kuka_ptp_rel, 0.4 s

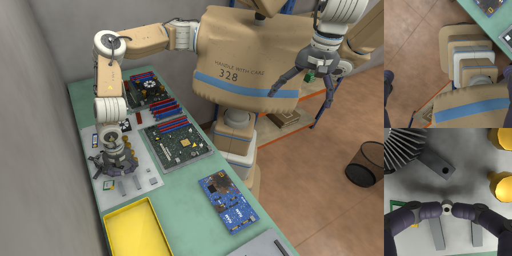R joints 102 33 -126 75 -62 16 8, 464 -352 9, 0 0 -100, -57 82 0, 8, tips 0 -14 129, 0 11 130. L joints 161 17 -111 108 -69 63 -90, 279 153 352, 0 0 -100, 0 -100 0, 126, tips 0 75 146, 0 -74 147. Torso joints 457. Base. Camera 837 1 719, -68 -18 -71, -29 96 3

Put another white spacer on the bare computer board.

R: PTP_REL {A1 5.19, A2 2.28, A3 6.03, A4 19.52, A5 -5.74, A6 -4.46, A7 12.10}
R: GRIP(0.0)
L: PTP_REL {A1 -0.02, A2 -0.03, A3 -0.04, A4 -0.05, A5 0.00, A6 0.00, A7 -0.05}
